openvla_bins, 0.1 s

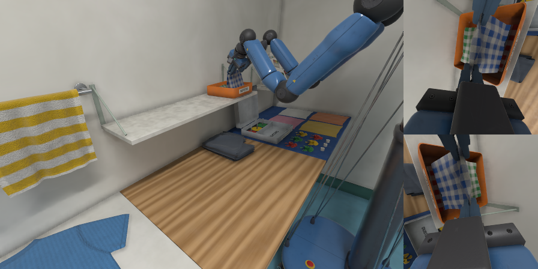R 241 -396 1154, -60 62 50, -61 -77 22, 4. L 166 -358 1081, -22 42 88, 61 77 -22, 9. Base. Camera 1408, -6 -91 -41

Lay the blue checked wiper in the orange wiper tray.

127 129 129 127 128 128 11 127 128 130 127 128 127 20 128 128 128
